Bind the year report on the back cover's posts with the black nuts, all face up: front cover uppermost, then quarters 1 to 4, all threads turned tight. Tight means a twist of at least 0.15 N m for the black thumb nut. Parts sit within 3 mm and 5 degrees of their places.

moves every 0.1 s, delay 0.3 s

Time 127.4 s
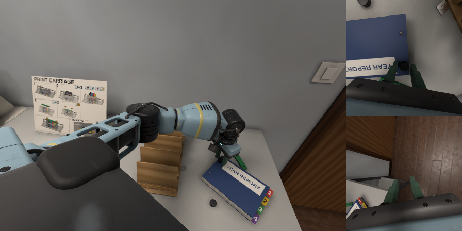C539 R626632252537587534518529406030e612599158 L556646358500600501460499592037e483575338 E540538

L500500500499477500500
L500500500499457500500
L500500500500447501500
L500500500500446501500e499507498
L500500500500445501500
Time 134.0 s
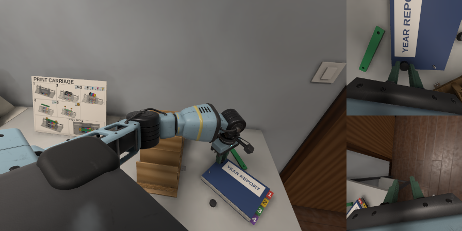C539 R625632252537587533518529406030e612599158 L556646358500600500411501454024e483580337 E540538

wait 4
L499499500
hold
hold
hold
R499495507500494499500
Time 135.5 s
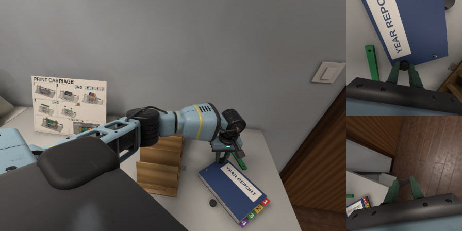C539 R624629258533586538533527410030e614598161 L556646358500600500400500497024e483578337 E540538

R481501529500482499500
R480502529500482498500
R480503529500482498500
R479503529501483497500
R479503530501483496500
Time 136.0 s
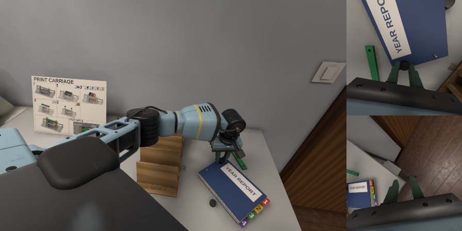C539 R617628270522586546559526424030e615601173 L556646358500600500400500497024e483578337 E540538

R479504529500483495500
R479504529500483494500
R479504529501483494500
R478504529501483494500
R478505528501483494500
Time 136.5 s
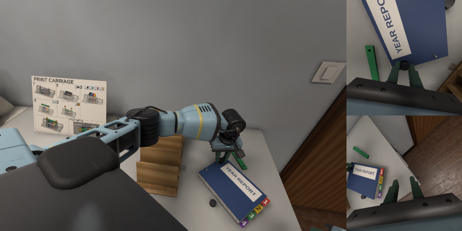C539 R605630288510585551584520450030e614604187 L556646358500600500400500497024e483578337 E540538

R478505528501483494500
R478505528501483495500
R477505528501483495500
R477505527501483495500
R478504526501484495500
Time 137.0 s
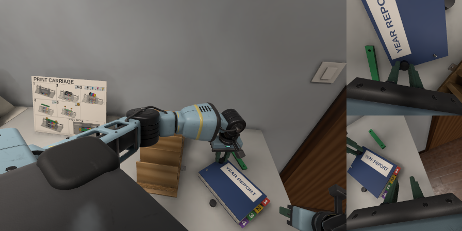C539 R593633304503584554597510480030e611605201 L556646358500600500400500497024e483578337 E540538

R482504521500487497500
R486504516500490498500
R493501509500494499500
hold
hold
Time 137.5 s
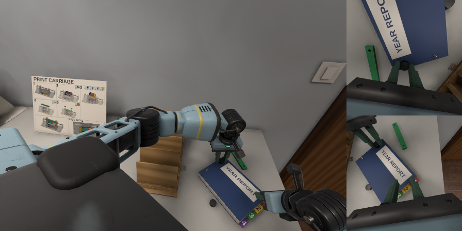C539 R581636317494584554600501510030e607603215 L556646358500600500400500497024e483578337 E540538

hold
R501507500
R501514501
R501517501
R501516501
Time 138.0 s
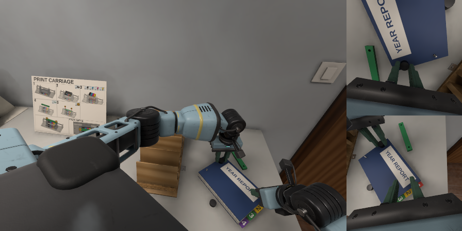C539 R579636320491584554599500515030e607602218 L556646358500600500400500497024e483578337 E540538

R501514501
R500510500
R500506500
hold
hold
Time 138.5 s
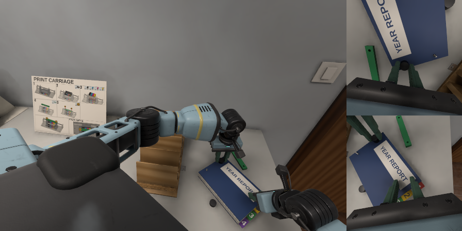C539 R580644321491584554599501515030e605605217 L556646358500600500400500497024e483578337 E540538

L500499500500520500500
L500498500500536499500
L500498500500527499500
L500499500500510500500
hold
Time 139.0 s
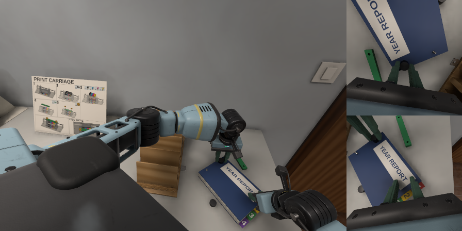C539 R580645321492584554599500515030e605605217 L556646358500600500401500516024e483578337 E540538

hold
L500498500500522499500
L500498500500541499500
L500498500500531500500
L500498500500511500500
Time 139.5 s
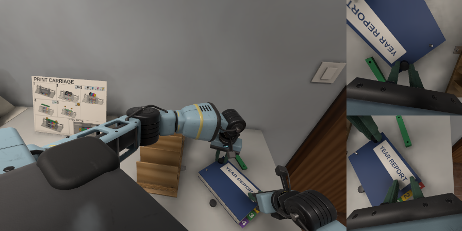C539 R580645321492584554599500515030e605605217 L556646358500600500405500532024e483577338 E540538

hold
hold
L500499500500522500500
L501499500500541499500
L500498501500531499500
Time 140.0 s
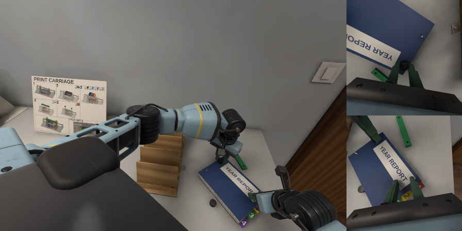C539 R580645321492584554599500515030e605605217 L556646358500600500425500566024e483576338 E540538

L500498501500511500500
hold
hold
L500499500500500500513
hold
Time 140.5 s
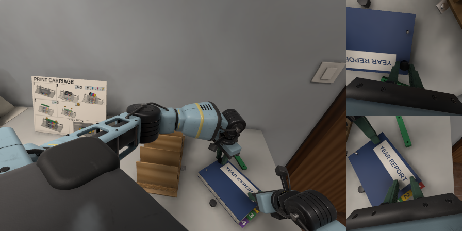C539 R580644321492584554599500515030e605605217 L556646358500600500457500590024e483575338 E540538

hold
hold
L500501500500497500500
L500500500500478500500
L500500501500459501500
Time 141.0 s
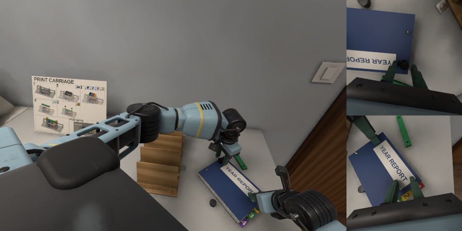C539 R580645321492584554599500515030e605605217 L556645358500600500457500590037e483575338 E540538

L500500501500450501500
L500500500500448501500
L500500500500448500500
L500500500500447500500
L500500500500448501500
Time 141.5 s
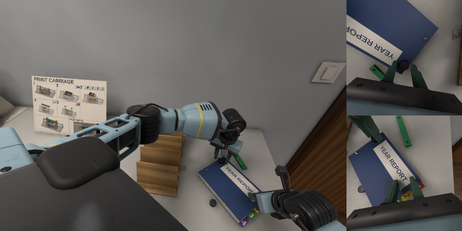C539 R580645321492584554599500515030e605605217 L556645358500600500413500550037e483576338 E540538

L500500500500448501500e500507496
L500500500500448500500
L500500501500448500500
L500501501500448501500
L500500500500448501500
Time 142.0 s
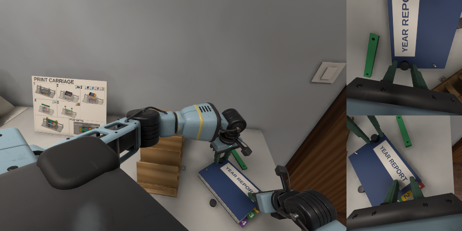C539 R580645321492584554599500515030e605605217 L556645358500600501411500455037e483579337 E540538

L500500500500448500500
L500500500500447500500
L500500500500447501500
L501500500500452501500
L500500500500470500500
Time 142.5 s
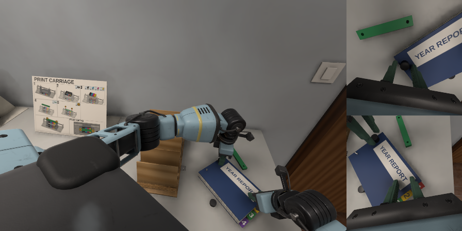C539 R580645321492584554599500515030e605605217 L556645358500600501478501403037e483582336 E540538

L500500500500489500500
hold
hold
hold
hold
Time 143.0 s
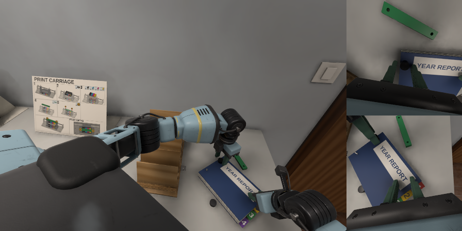C539 R580645321492584554599500515030e605605217 L556645358500600501544501410037e483583335 E540538

L500501501
L501501501
hold
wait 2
L500501500500500500497
L500501499
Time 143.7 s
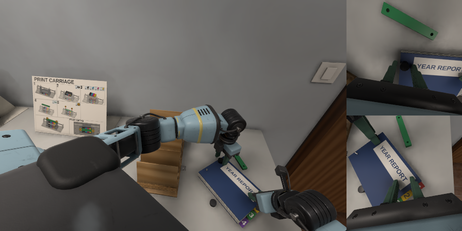C539 R580645321492584554599500515030e605605217 L556645358500600501543501410037e483583335 E540538

L500501499500500500466
hold
hold
L500500501500504500500
L500500501500523500500
L500501500500542500500
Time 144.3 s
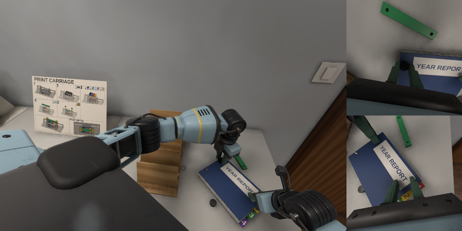C539 R580645321492584554599500515030e605605217 L557646358500600501543501410024e483584335 E540538

L500501500500552499500
L500501501500550499500
L500501501500532500500
L500501501500512500500
hold
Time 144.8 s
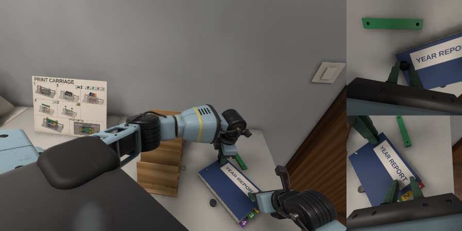C539 R580645321492584554599500515030e605605217 L556646358500600501493501400024e483582336 E540538

hold
L500501501500522500500e500502499
L500501501500544500500
L500501501500553499500
L501501501500550499500
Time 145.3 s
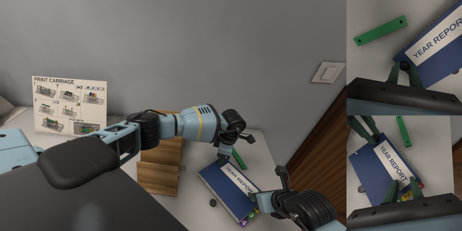C539 R580645321492584554599500515030e605605217 L556646358500600500465500406024e483581336 E540538

L501501501501532499500
L501501501501512500500
L501501501500503500500
hold
hold
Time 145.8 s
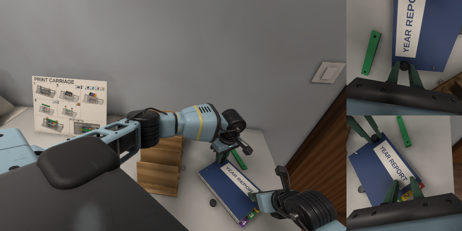C539 R580645321492584554599500515030e605605217 L556646358500600500409500458024e483579337 E540538

L500501500500522500500
L500501500500544499500
L501501500500553499500
L501501500500551499500
L501501500500532500500
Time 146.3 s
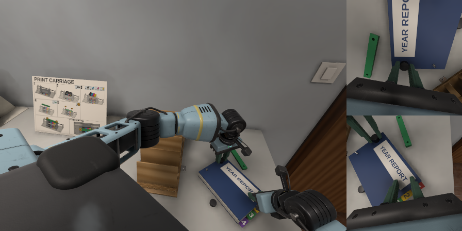C539 R580645321492584554599500515030e605605217 L556646358500600500404500472024e483579337 E540538

L501500500500512500500
hold
hold
L501500500500519499500
L501500500500534499500
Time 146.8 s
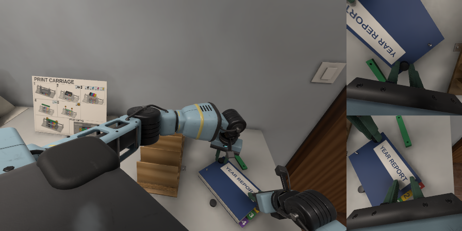C539 R580645321492584554599500515030e605605217 L556646358500600500407500538024e484577338 E540538

L501500500500526500500
L501500500500510500500
hold
hold
L500500500500505500500
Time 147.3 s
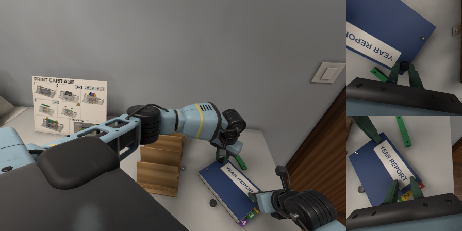C539 R580645321492584554599500515030e605605217 L556646358500600500424500565024e484576338 E540538

L500500500500509500500
L501500500500507500500
hold
hold
L500500500500505499500
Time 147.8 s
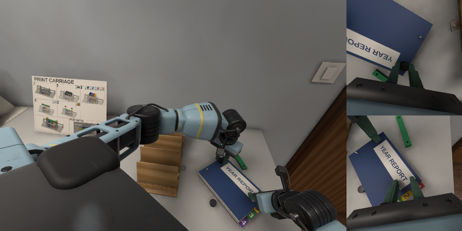C539 R580645321492584554599500515030e605605217 L556646358500600500429500571024e484576338 E540538

L500500500500509499500
L500500500500507500500
hold
hold
L501500500500501500518
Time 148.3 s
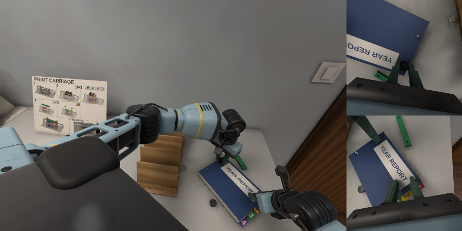C539 R580645321492584554599500515030e605605217 L556646358500600500434500575024e483576338 E540538

hold
hold
hold
L499499501
L499488501
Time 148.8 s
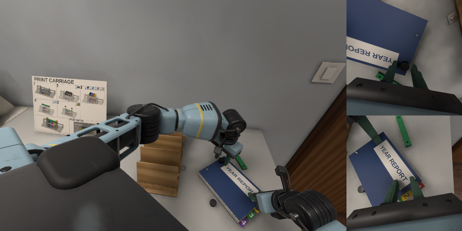C539 R580645321492584554599500515030e605605217 L557646358500600500438500578042e484576338 E540538

L500478500500496500500
L500483500500477500500
L500494500499457501500
L500499500499448501500
L501499500500446501500
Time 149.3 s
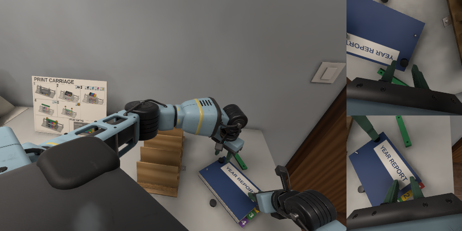C539 R580645321492584554599500515030e605605217 L556640358501600501432500574042e482574339 E540538

L500500501500445501500
L500500501500446500500
L500500500500445500500e499508497
L500499499500447500500
L497498493500460499500
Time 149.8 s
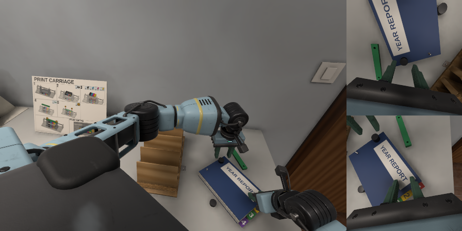C539 R580645321492584554599500515030e605605217 L556639358500600500401500485042e482574339 E540538

L494498486501474497500
L493497483501480495500
L493498483500481495500
L493498483499481495500
L492499483499482495500
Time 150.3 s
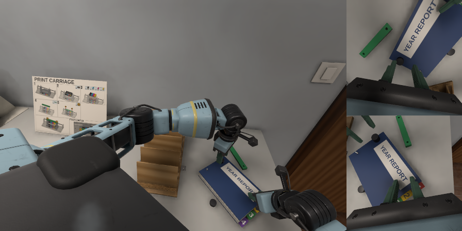C539 R580645321492584554599500515030e605605217 L555638354504600502438504422042e478578339 E540538

L492500482499482495500
L492501481499481495500
L492501480499481495500
L492502480499482495500
L492503479500482495500
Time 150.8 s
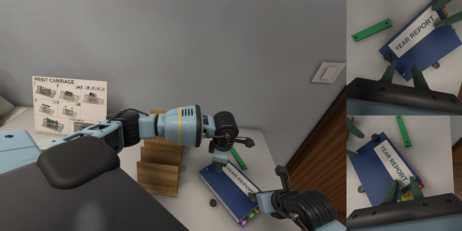C539 R581645321492584554599500515030e605605217 L551637344513599504469508405042e468583340 E540538

L491503479500481495500
L491503479499481495500
L491504479499482495500
L490504479500482495500
L490505479500481495500
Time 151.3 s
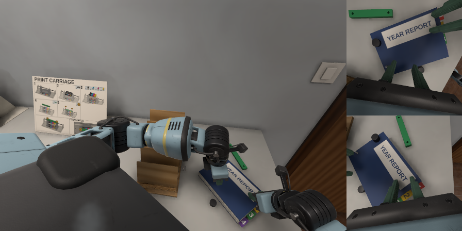C539 R580645321492584554599500515030e605605217 L546638332521597509505509400042e459588338 E540538

L492507481499481495500
L494509482498482494500
L496511484498484494500
L498512487498486495500
L500508493499491497500
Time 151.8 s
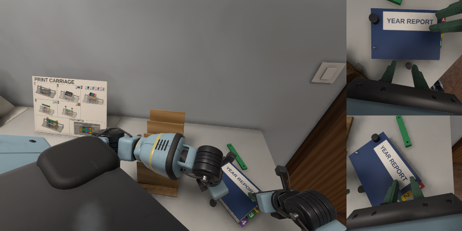C539 R581645321492584554599500515030e605605217 L542641321526595516536506407042e454596334 E540538

hold
hold
hold
L502510501
L504520502
L505523502
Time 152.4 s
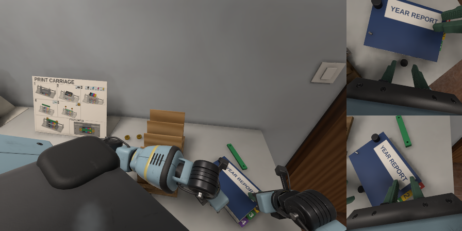C539 R580645321492584554599500515030e605605217 L541645316530593519555500416042e452601330 E540538

L505519502
L503511501
L501503501
hold
L500500501500500500460
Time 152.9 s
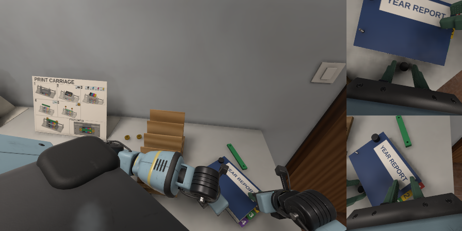C539 R580645321492584554599500515030e605605217 L543653316530594519554500416042e453604327 E540538

L500500500500500500460
L500500500500500500463
hold
L500499500
L500492500
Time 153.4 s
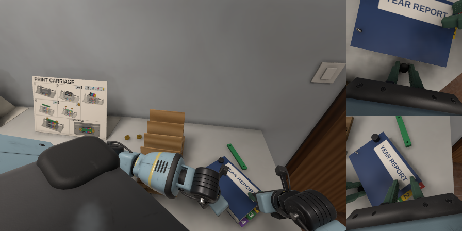C539 R580645321492584554599500515030e605605217 L543654317530593519554500416025e453604327 E540538

L499484500
L498481499
L498483499
L499490499
hold
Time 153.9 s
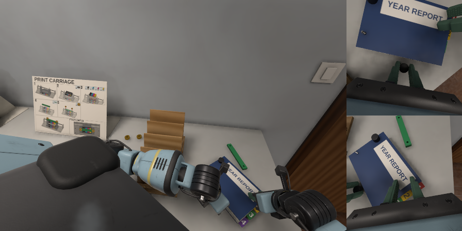C539 R580645321492584554599500515030e605605217 L543649317530593519554500416024e453603328 E540538

hold
hold
L499493506500499500500
L497486512500498500500
L497482523499496500500
L498481532499495501500
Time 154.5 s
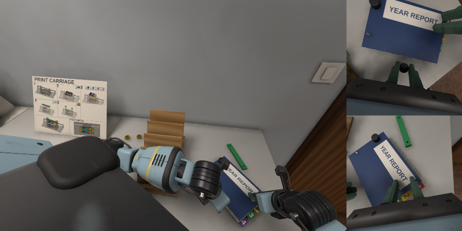C539 R580645321492584554599500515030e605605217 L542646316530593519554500416024e453602329 E540538

L499483540500494500500
L500487543500493500500
L500492541500492500500
L501497536501493500500
L501499528501495500500
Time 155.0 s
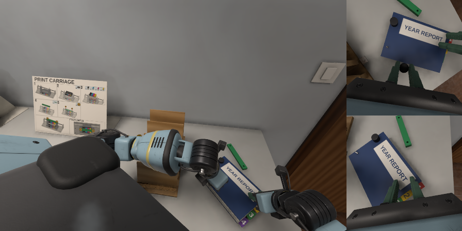C539 R581645321492584554599500515030e605605217 L541637328528594521560500420024e451596334 E540538

L500500519500497500500
L500500510
hold
hold
hold
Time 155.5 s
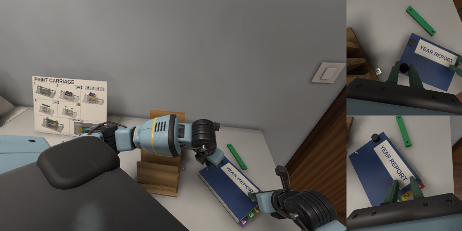C539 R580645321492584554599500515030e605605217 L541635347525594524569500427024e450593336 E540538

L500506500
L500511500
L501513499
L501512499
L501512499
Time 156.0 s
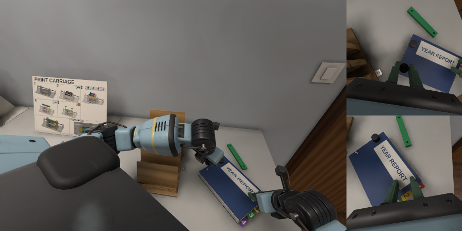C539 R581645321492584554599500515030e605605217 L541635348526594524569500428024e450593336 E540538

L501512499
L501510499
L500508500
L500506500
L500506500
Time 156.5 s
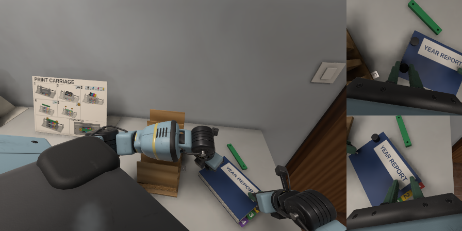C539 R580645321492584554599500515030e605605217 L541642347525594524569500428024e450595334 E540538

hold
hold
hold
L500499501500500500513
hold
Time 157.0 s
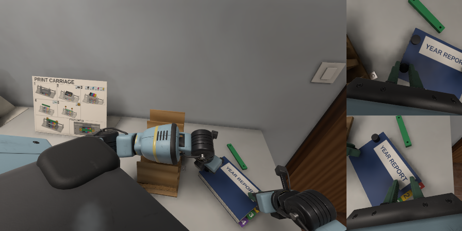C539 R580645321492584554599500515030e605605217 L541645347526594524569500428024e450596333 E540538

hold
hold
L500501500498500502500
L500502499493500507500
L499502498490500511500
L499502497489500512500
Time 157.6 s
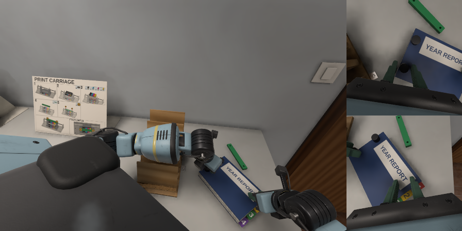C539 R580645321492584554599500515030e605605217 L541645347526594524569500428037e450596333 E540538

L498502497489500511500
L498501497489500511500
L499500498491500509500
hold
hold
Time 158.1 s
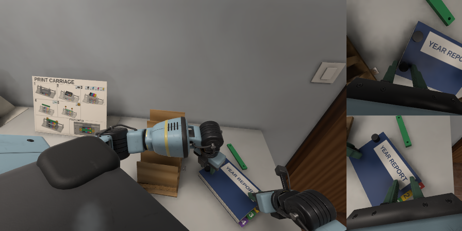C539 R580645321492584554599500515030e605605217 L541646347509599508569500428037e459594335 E540538

L499501500500500501500
hold
hold
L500499501500500500497
L500499502500500500463
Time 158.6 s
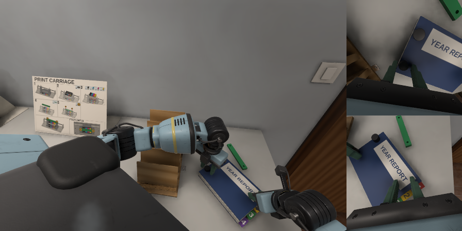C539 R581645321492584554599500515031e605605217 L540646346500600500569500428037e464593335 E540538

hold
hold
hold
L501500500500504499500
L501500500500523499500
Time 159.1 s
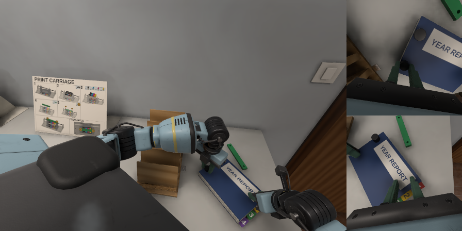C539 R581645321492584554599500515030e605605217 L540646346500600500569500428024e464593335 E540538

L501500500500543499500
L501500500500553499500
L502500500500555499500
L502500499500554499500
L502500499500554499500
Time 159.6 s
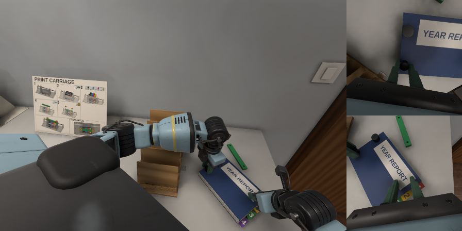C539 R581645321492584554599500515030e605605217 L540646347500600501532501405024e464591336 E540538

L502500499500555499500
R500503499500500500500 L502500498500556499500
L502500498500555499500
L502500498500555499500
L502501498499555499500
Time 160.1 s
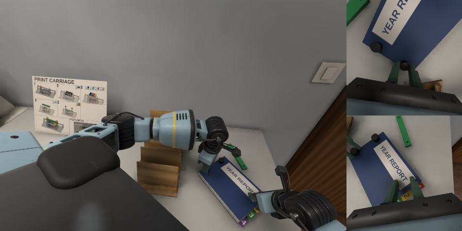C539 R581645321492584554599500515030e605605217 L540646347500600501444500417024e463585339 E540538

L502501498499555499500
L501501497500554499500
L501501497500555499500
L501501498499555499500
L501501498499555499500
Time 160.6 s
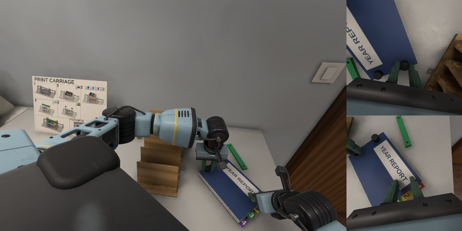C539 R581645321492583555599500515030e605605217 L540646347500600500400500505024e464581341 E540538

L500501498500555499500
L500501499500551500513
L500501499499532500500
L500501499499512500500
hold
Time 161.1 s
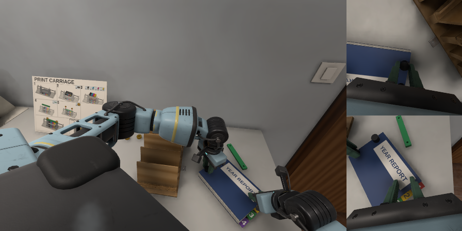C539 R581645321492583555599500515030e605605217 L540646347501600501462499592024e464577343 E540538

L500500501500496500500
L500500501500477500500
L500500500500457501500
L500500500500448501500
L500501500500447501500
